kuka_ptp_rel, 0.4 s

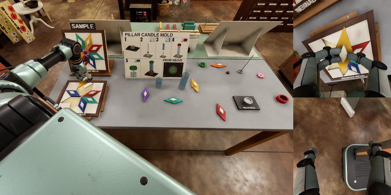R joints -41 15 72 25 -70 -107, -110 -312 631, -60 16 -78, -2 98 22, 126, tips 0 -75 146, 12 74 147, -12 74 147. L joints -2 68 75 63 -83 83, 381 661 946, -4 10 -99, 11 -99 -10, 11, tips 0 19 129, 12 -10 131, -12 -9 131. Torso joints 802. Base. Head 32 55. Camera 111 40 1553, 49 30 -82, 53 -85 0

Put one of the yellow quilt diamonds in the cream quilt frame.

R: PTP_REL {A1 -0.03, A2 -0.02, A3 -0.02, A4 -0.01, A5 0.09, A6 -0.01}
L: PTP_REL {A1 9.43, A2 -9.23, A3 -12.38, A4 -9.54, A5 -3.96, A6 -6.62}
L: GRIP(0.0)
